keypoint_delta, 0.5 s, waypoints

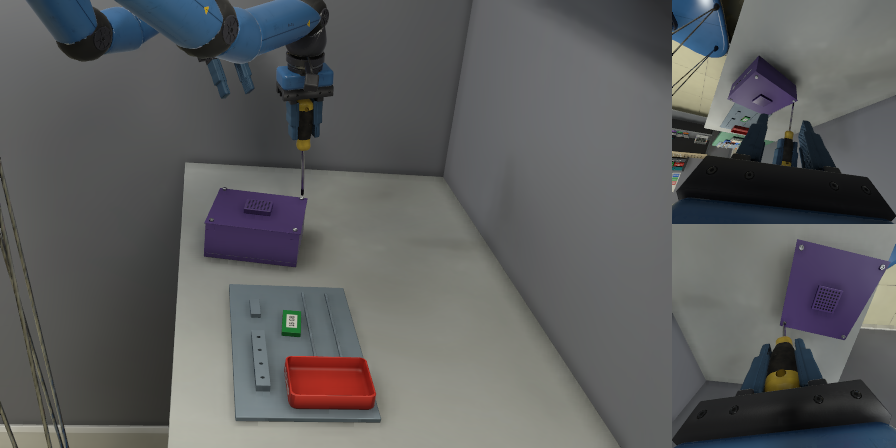R -4 514 1608, 7 99 14, -94 12 -33, 32. L -146 485 1742, 42 80 -44, 81 -11 58, 44. Base. Camera 735, 4 40 92, 99 -11 0

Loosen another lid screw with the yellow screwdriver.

R499500500464507469532493531 L500500500 B500500500
